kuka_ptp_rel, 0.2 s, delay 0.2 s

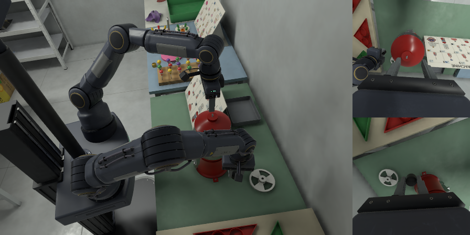R joints 9 48 6 79 -30 55 -55, 558 -261 187, -1 0 -100, -93 38 1, 28. L joints -32 52 10 49 -23 92 31, 525 -69 422, 0 0 -100, 18 98 0, 56. Torso joints 579. Base. Camera 299 -638 1050, 11 65 -75, 96 -27 -10

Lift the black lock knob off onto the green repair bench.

R: PTP_REL {A1 0.44, A2 5.08, A3 -3.78, A4 -2.22, A5 2.96, A6 -4.18, A7 11.93}
R: GRIP(18.5)
L: PTP_REL {A1 -0.06, A2 0.59, A3 -0.08, A4 0.62, A5 0.00, A6 -1.14, A7 0.41}
